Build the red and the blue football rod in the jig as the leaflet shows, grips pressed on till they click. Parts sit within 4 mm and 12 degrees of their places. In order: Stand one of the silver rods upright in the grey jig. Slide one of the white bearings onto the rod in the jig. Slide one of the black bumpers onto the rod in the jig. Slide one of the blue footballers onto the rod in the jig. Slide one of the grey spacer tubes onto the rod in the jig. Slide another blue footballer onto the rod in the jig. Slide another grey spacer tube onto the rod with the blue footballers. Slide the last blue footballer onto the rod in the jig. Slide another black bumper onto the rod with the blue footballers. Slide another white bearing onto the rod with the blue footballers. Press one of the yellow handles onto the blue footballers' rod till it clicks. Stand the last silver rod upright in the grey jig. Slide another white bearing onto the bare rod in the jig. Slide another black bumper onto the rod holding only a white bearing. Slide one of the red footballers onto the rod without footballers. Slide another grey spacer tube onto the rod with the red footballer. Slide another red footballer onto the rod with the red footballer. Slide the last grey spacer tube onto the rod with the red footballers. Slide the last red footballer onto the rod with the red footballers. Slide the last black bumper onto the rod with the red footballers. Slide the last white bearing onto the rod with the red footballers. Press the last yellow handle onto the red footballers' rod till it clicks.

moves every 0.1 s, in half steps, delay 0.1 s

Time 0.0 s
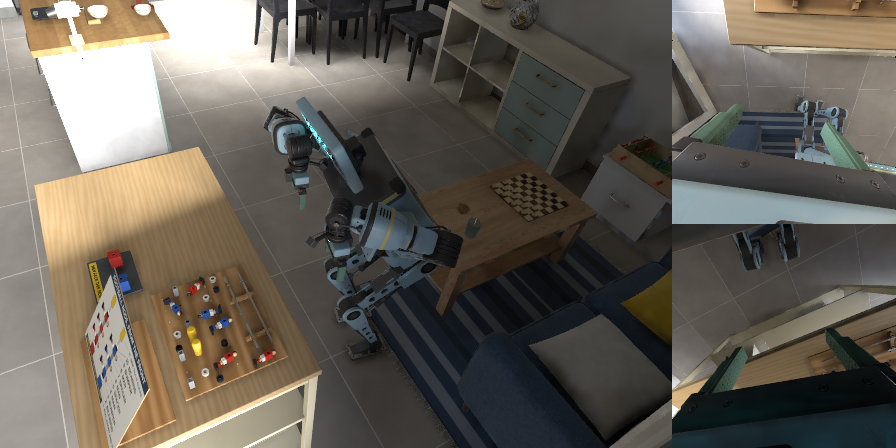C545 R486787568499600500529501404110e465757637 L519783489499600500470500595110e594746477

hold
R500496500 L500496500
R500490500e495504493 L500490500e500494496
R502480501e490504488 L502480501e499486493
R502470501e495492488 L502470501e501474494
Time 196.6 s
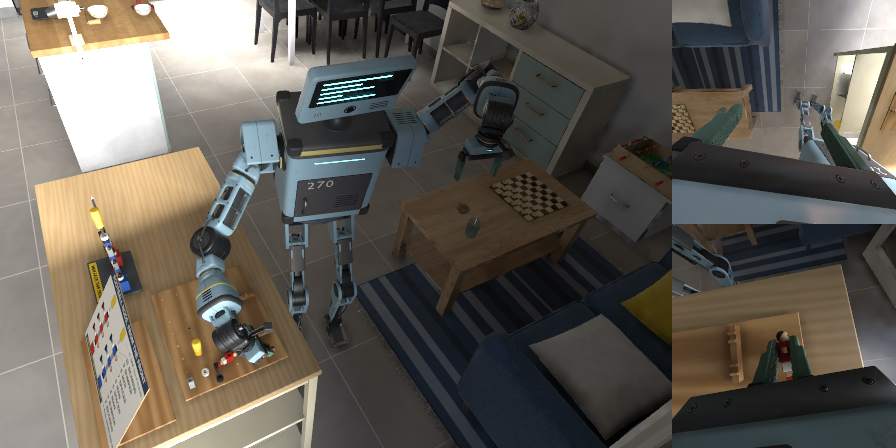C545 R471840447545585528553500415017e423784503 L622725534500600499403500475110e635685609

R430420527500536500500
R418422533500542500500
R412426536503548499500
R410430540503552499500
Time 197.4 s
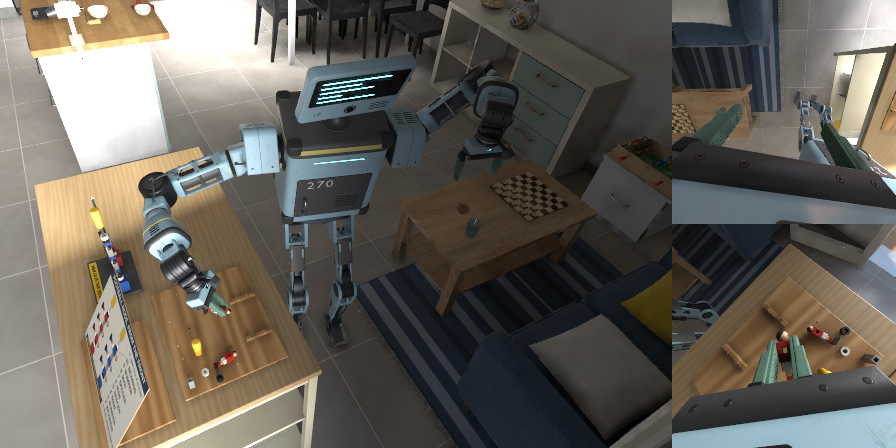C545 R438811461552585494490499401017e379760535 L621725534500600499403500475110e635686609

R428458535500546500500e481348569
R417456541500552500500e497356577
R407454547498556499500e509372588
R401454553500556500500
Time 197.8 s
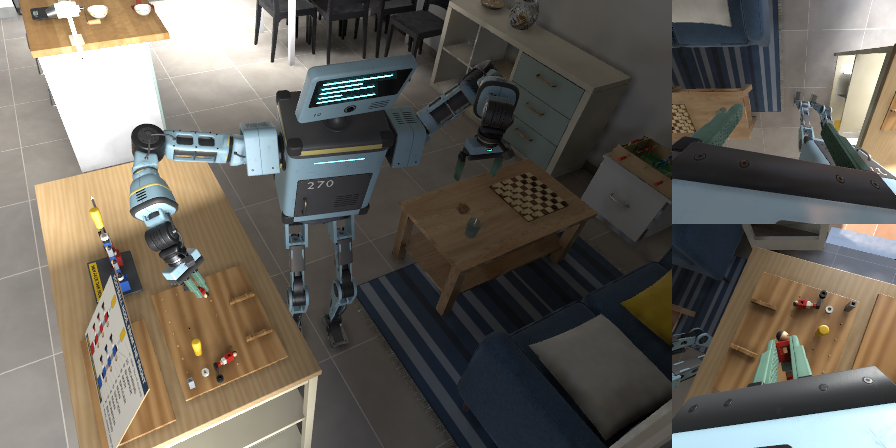C545 R419800471545585472448499414017e374727551 L622725534500600499403500475110e635685609

R401454557501552498500
R402454560500548500500
R402458565500542500500e524458595
R403458567500530500500e519482595
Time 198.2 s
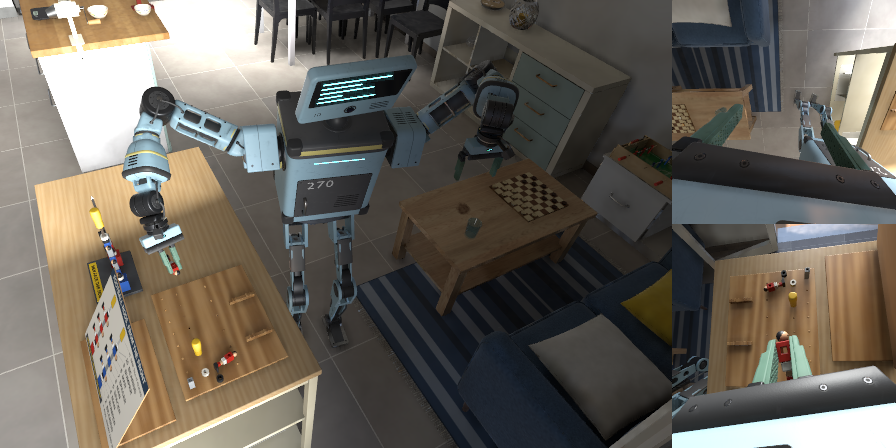C545 R399791482533584458422499438017e379707572 L622725534500600499403500475110e635686609

R407460569500518500500
R409462573
R412460576502502501500
R413460579
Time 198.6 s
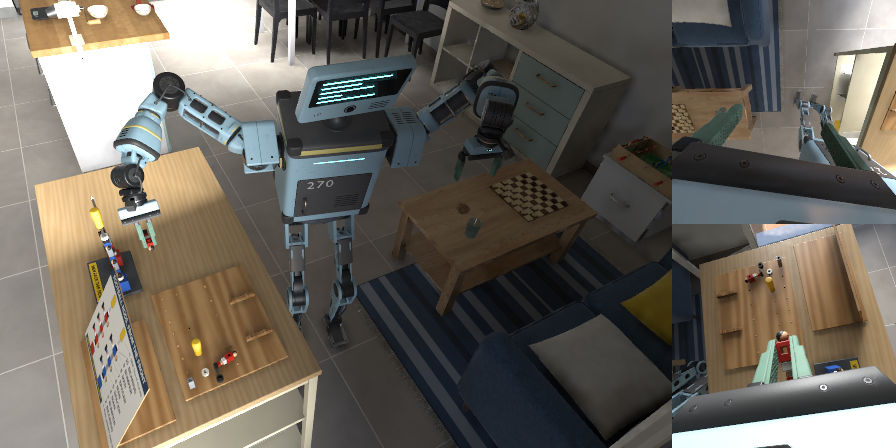C545 R379782498526584452413499451017e383705592 L622725534500600499403500475110e635685609

R416460581
R416460581
R418460582
R420460583
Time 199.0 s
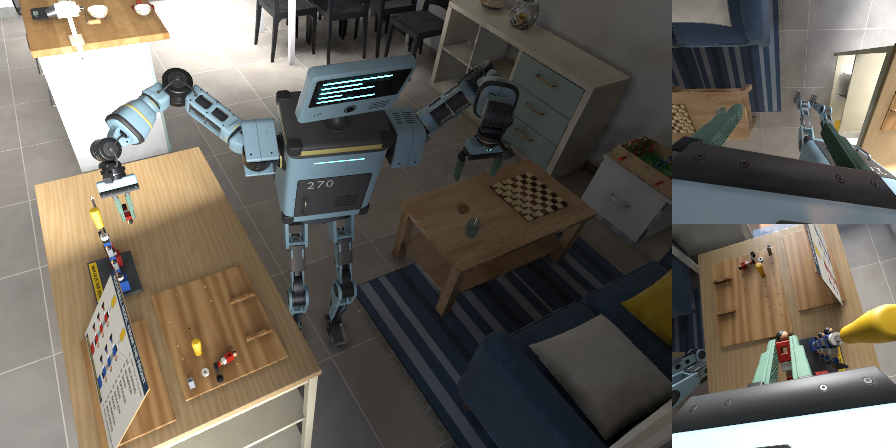C545 R360773516526584453412500452017e386708604 L622725534500600499403500475110e635685609

R421458581
R426460575
R433464562
R446474535
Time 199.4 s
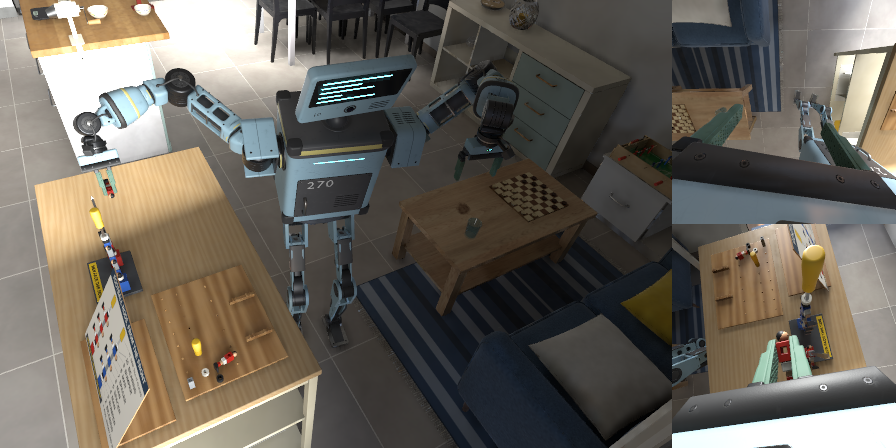C545 R343764534526584453412500452017e387711608 L622725534500600499403500475110e635685609

R462484512
R479494501
hold
hold
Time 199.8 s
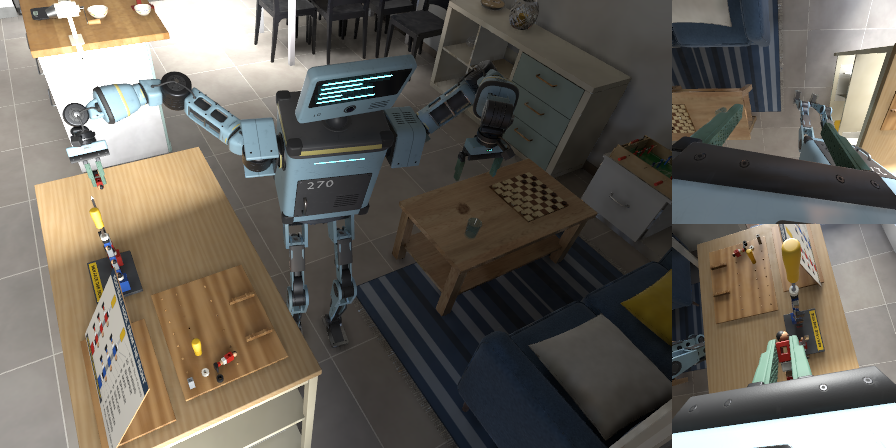C545 R334760539526584453413500451017e385712605 L622725534500600499403500475110e635685609

hold
hold
hold
R488500485
R477500470
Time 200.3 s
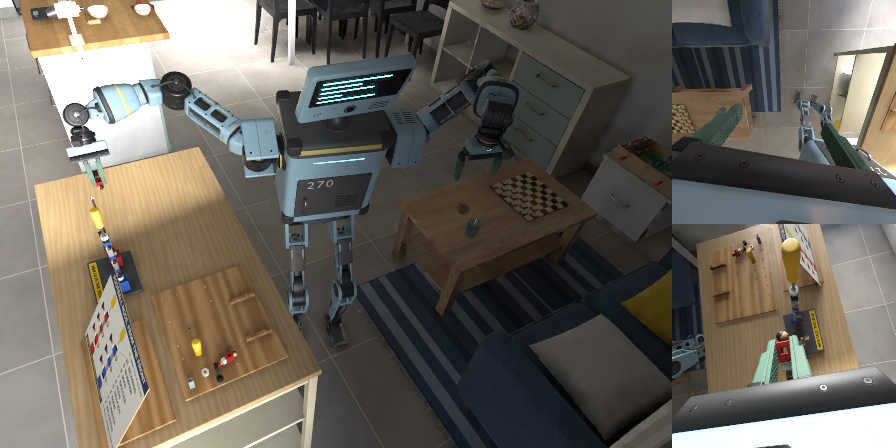C545 R334760539526584453413500452017e385712605 L622725534500600499403500475110e635685609

R473506464
R473512469
R485516481
R496518495
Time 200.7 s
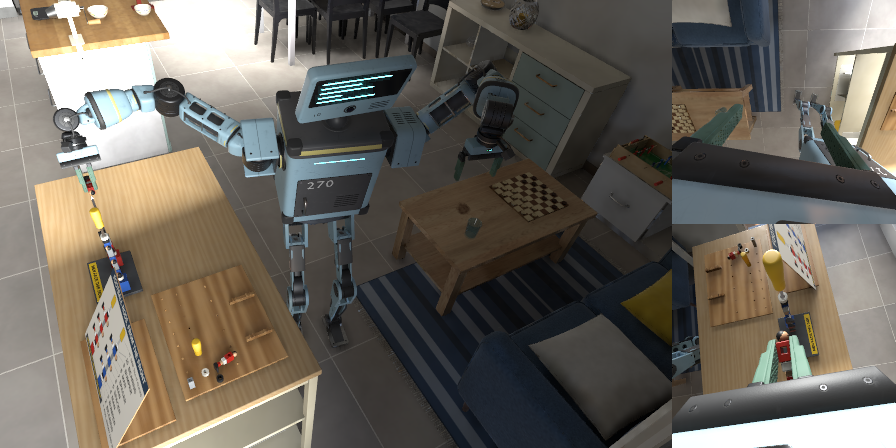C545 R328761532526584453413500451017e380714596 L622725534500600499403500475110e635685609

R499518502499502502500
R500518500
R500512500
hold
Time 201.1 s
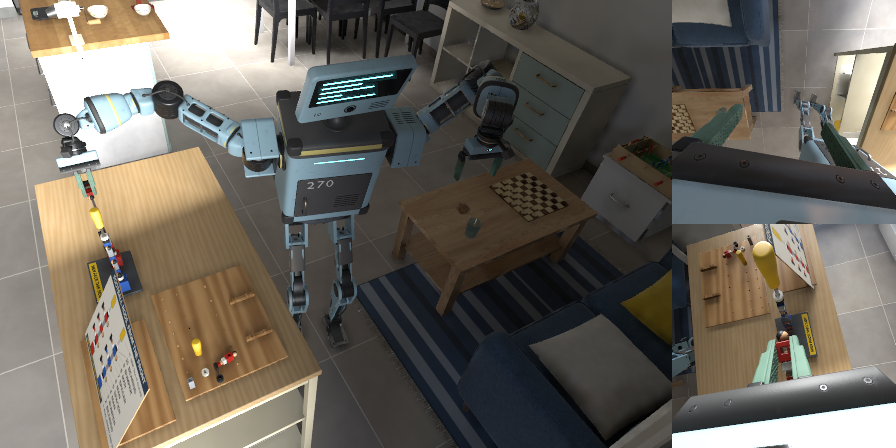C545 R328765531525584453412499452017e379716597 L622725534500600499403500475110e635685609

hold
hold
hold
R500520500500500500509
R500542500498500499500
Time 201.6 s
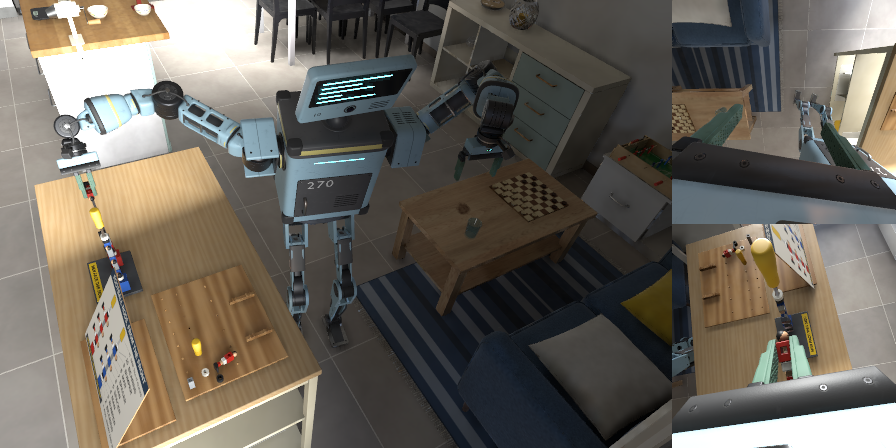C545 R328766531525584453412499452017e379716597 L622725534500600499403500475110e635685609

R501558498489500495500
R501566498479500489500
R501574498474498485500
R500578500474500485509
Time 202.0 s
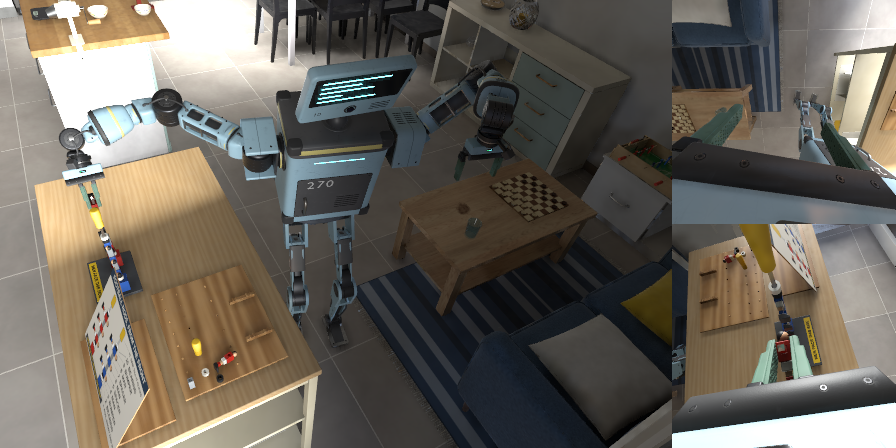C545 R328779531530577444412499452018e378725599 L622725534500600499403500475110e635685609

R501584498482500491500
R501586498
R500582500
R499572502
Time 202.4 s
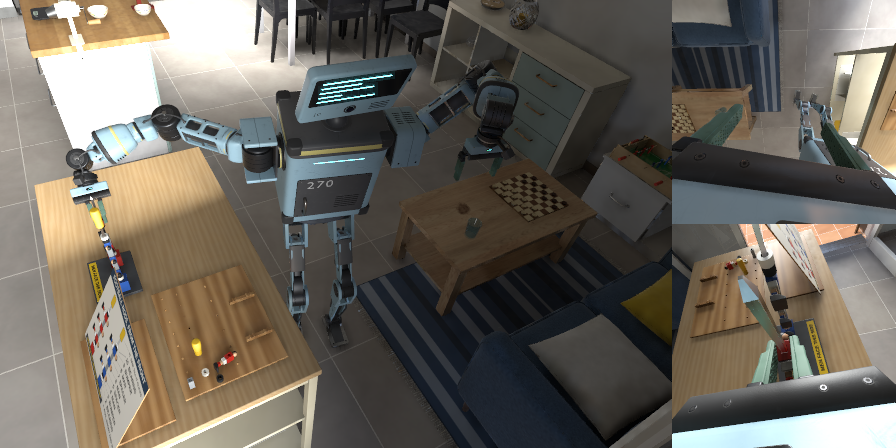C545 R328798531535568436413500452018e375740599 L622725534500600499403500475110e635685609

R499554502
R500534500
R499516502
R499504502500500500511
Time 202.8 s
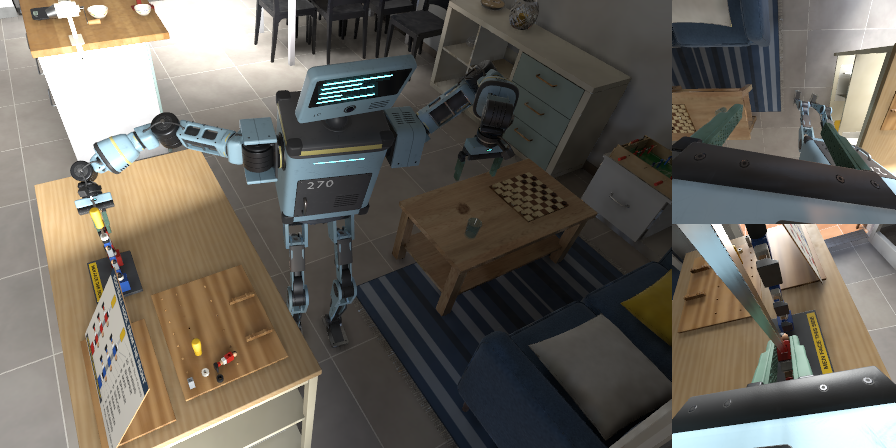C545 R328808531535569436413500452018e375746598 L622725534500600499403500475110e635685609

hold
hold
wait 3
R493490514
R482478531
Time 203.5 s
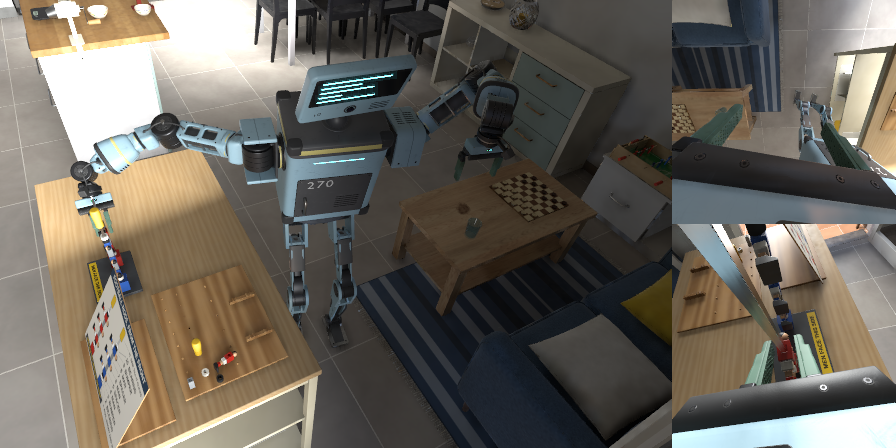C545 R328809531535569436413500452029e375747597 L622725534500600499403500475110e635685609

R475470545
R474464552
R484458548500498500500
R502454537500496500497
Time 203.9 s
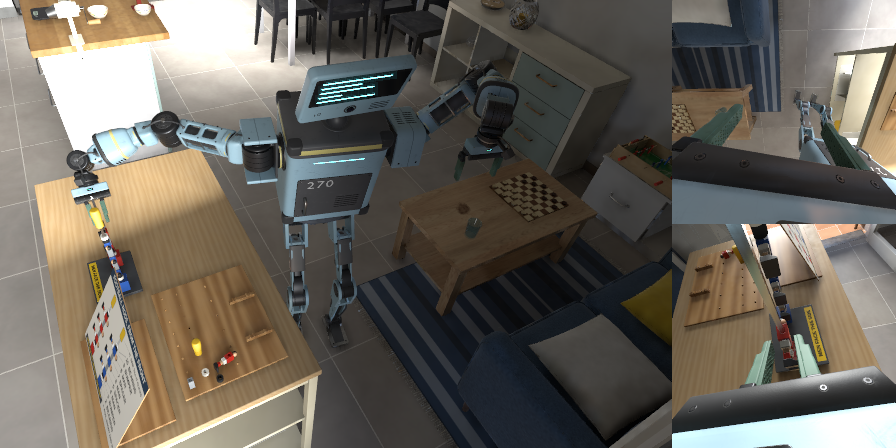C545 R323802540535569436412500452029e375745598 L622725534500600499403500475110e635685609

R534440522496490498500
R565428508495484497500
R588424495494478495500
R602428485492474494500
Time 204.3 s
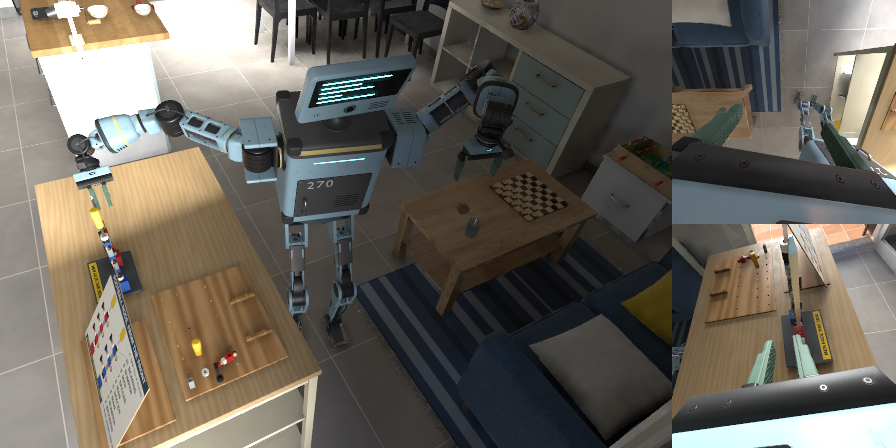C545 R328791546539568437415499447026e378737606 L621725534500600499403500475110e635685609

R607438476491472491500
R610446469491470491500
R612456460491470491500
R611466453494472490500
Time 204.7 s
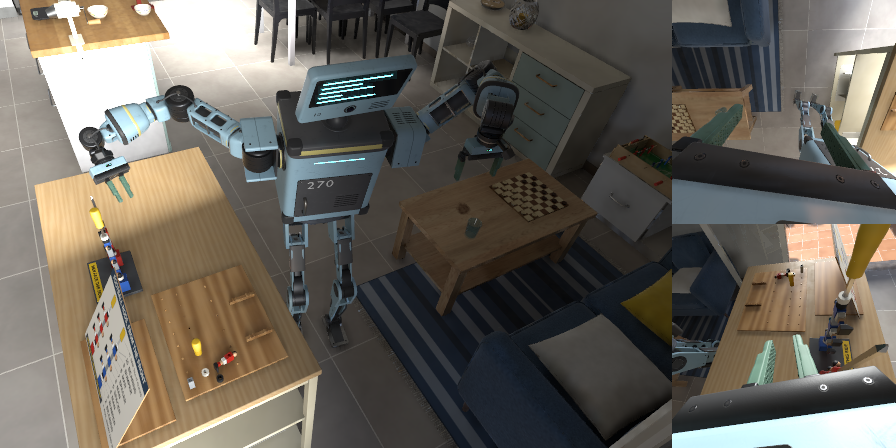C545 R350776542553562442427499432026e385729615 L622725534500600499403500475110e635685609

R608476443494474490500
R604486432496478491500
R597500424495482493500
R591510418496486494500
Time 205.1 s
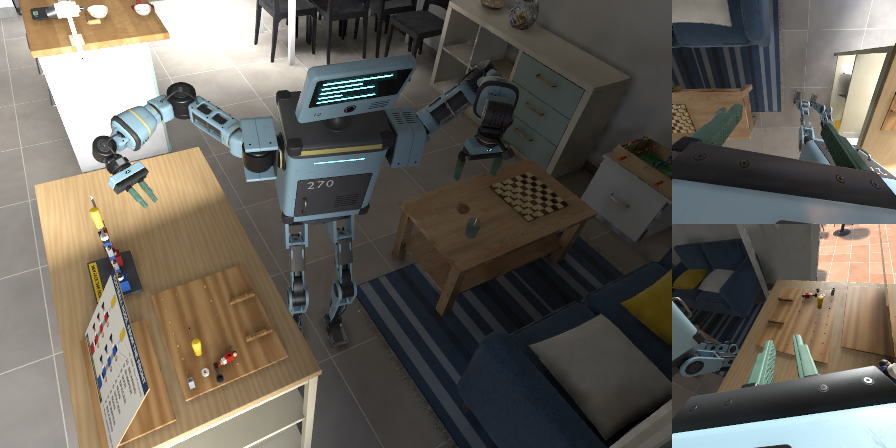C545 R373770531567556452442500418026e385727614 L622725534500600499403500475110e635685609

R583520412497490496500
R575528406
R566536401500502500500
R558542399502508501500
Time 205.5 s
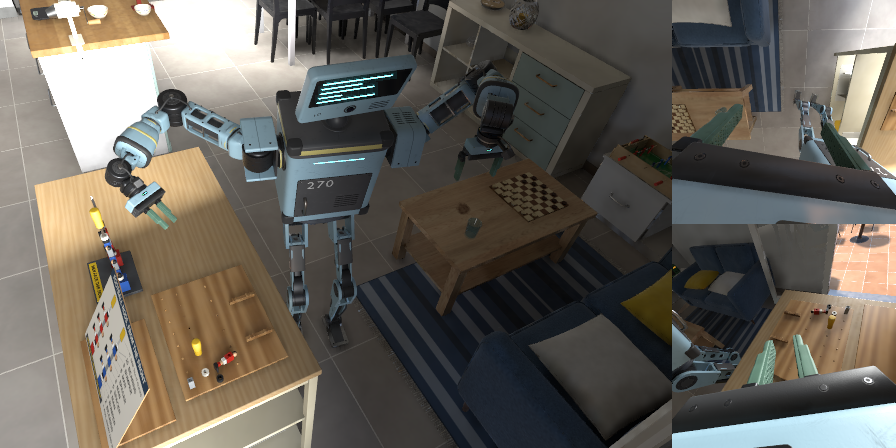C545 R393773512573553458450500413026e379729604 L622725534500600499403500475110e635685609

R550546397501512503500
R545550395502516505500
R536556393504522506500
R532558393504526506500
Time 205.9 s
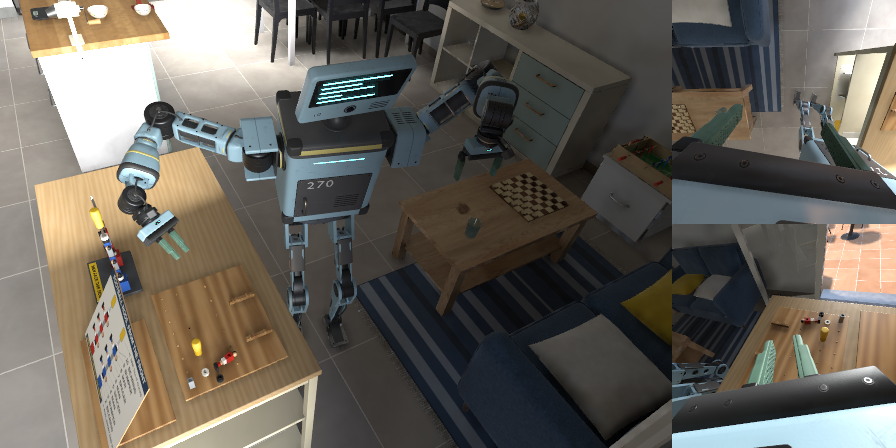C545 R406783487569556454444500417026e373731586 L622725534500600499403500475110e635685609

R528560393504528509500
R523562393506530510500
R519562395507530508500
R516564398508528506500
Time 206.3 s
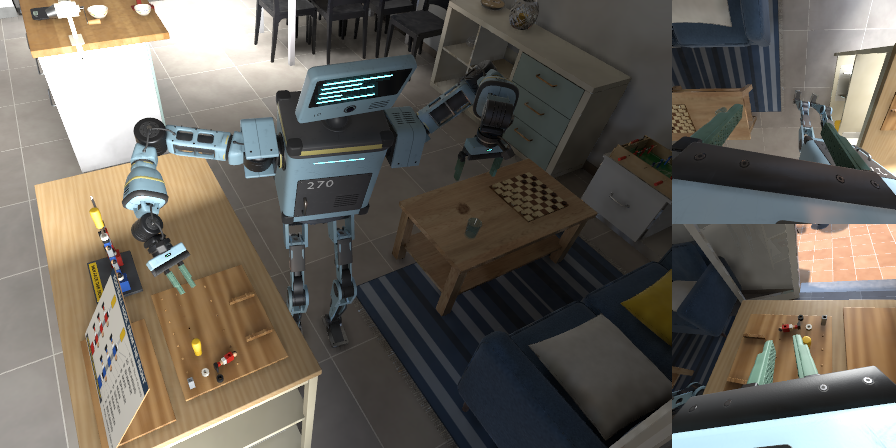C545 R412796464555562444429499430026e371733565 L622725534500600499403500475110e635685609

R513564399506528505500
R510564400506526505500
R508566401504522505500
R506570400504518505500
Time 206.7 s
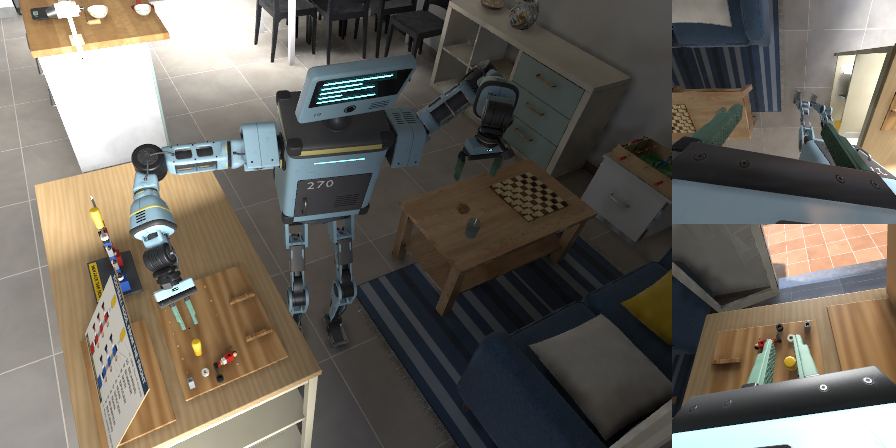C545 R416810442541567439417499444026e374744544 L622725534500600499403500475110e635685609

R505568406
R504562417
R503552441
R500538464
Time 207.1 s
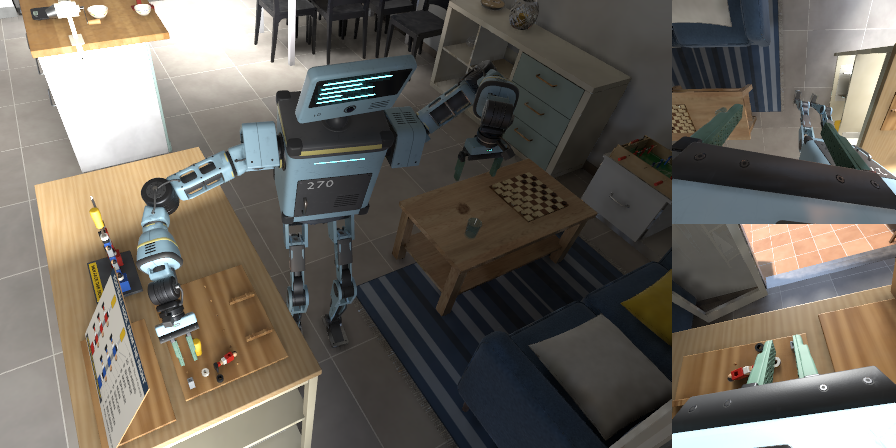C545 R417823424535570437413499450026e383763528 L622725534500600499403500475110e635685609

R498520481499502502500
hold
hold
hold
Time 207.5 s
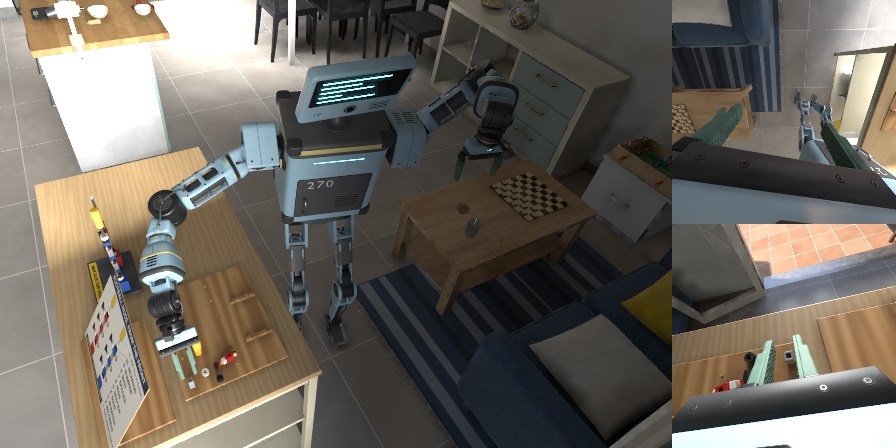C545 R418830417535570437413499451026e388768524 L622725534500600499403500475110e635685609

hold
R500518500
R500538500
R500550500500502500500
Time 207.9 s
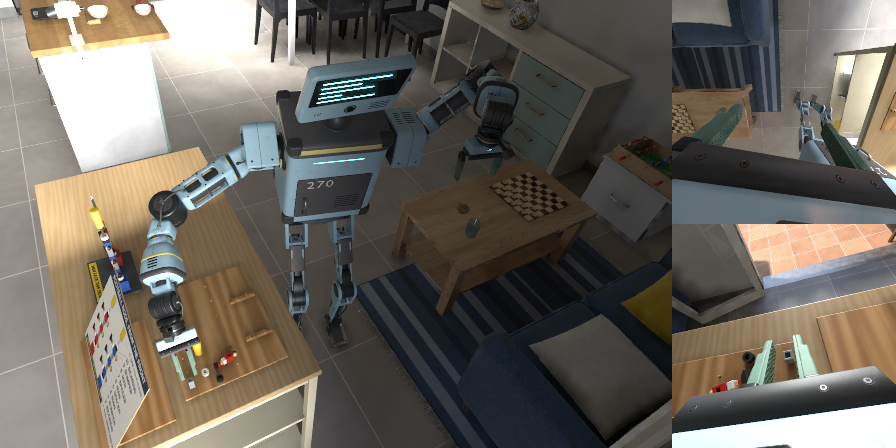C545 R418832417534570437413498451026e388769524 L622725534500600499403500475110e635685609

R500550500
R500542500
R500530500
R500516500
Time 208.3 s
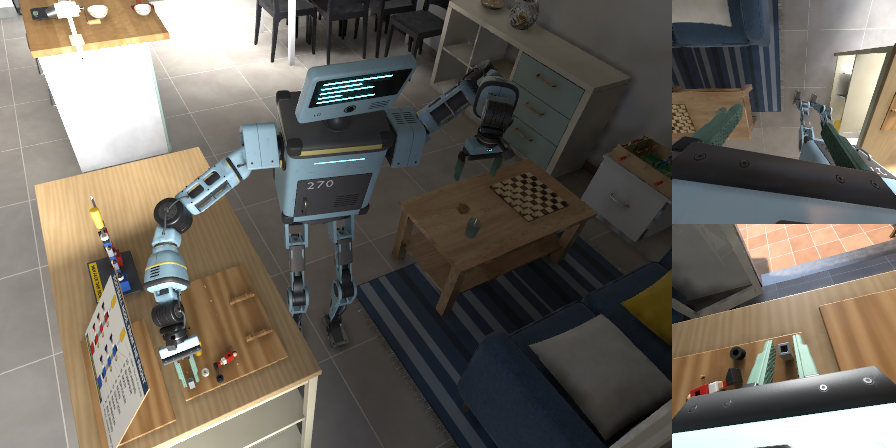C545 R418842417534569437413498451026e391774523 L622725534500600499403500475110e635685609

hold
hold
R498500499500500500474
hold
R500500500
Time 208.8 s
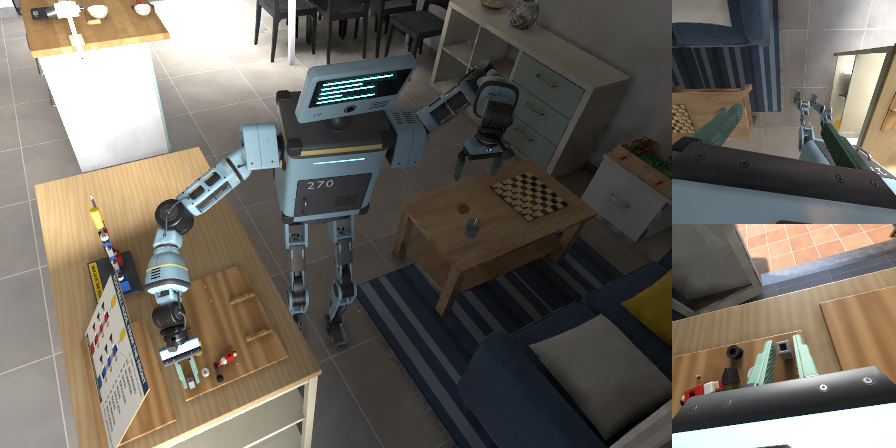C545 R418843417534569436413498452023e392776522 L622725534500600499403500475110e635685609

hold
hold
hold
R500480504
R497456510
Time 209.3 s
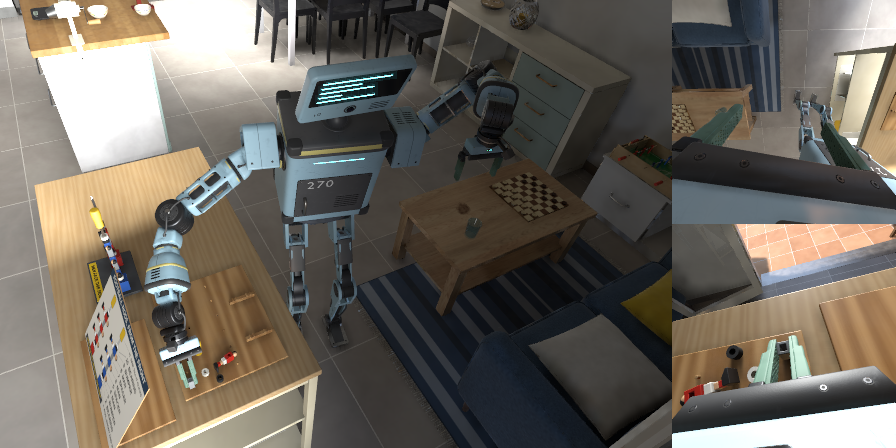C545 R418843417534569436413498451015e392776522 L622725534500600499403500475110e635685609

R493430528
R487416552
R480412571
R476414582
